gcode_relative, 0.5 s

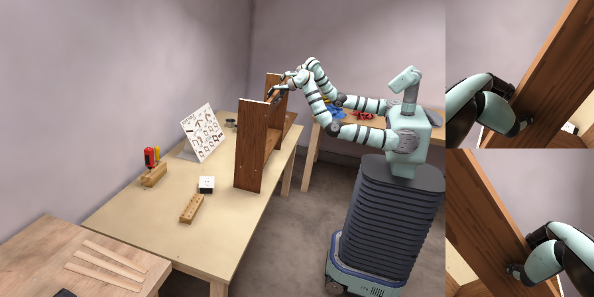R 713 -169 1235, 30 -19 -94, 96 7 29, 13, tips 12 27 103, 17 52 106, 3 52 105. L 712 169 1237, 30 20 -93, -95 6 -29, 12, tips 14 -28 103, 18 -53 106, 6 -53 106. Base. Camera 407 1737 1787, 30 -83 -47, -93 -36 4

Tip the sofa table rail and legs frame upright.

T1 G91 G1 X0.2 Y-0.5 Z0.6 A0.0 B0.0 C0.0 S19.8
T1 M100 (thumb) -3.4 -34.1 14.2
T1 M100 (index) 0.1 27.1 12.4
T1 M100 (middle) -0.8 17.3 7.6
T2 G91 G1 X0.0 Y0.0 Z0.0 A0.0 B0.0 C0.0 S19.2
T2 M100 (thumb) -0.6 32.7 14.5
T2 M100 (index) 1.9 -28.2 11.5
T2 M100 (middle) 0.8 -17.1 7.3
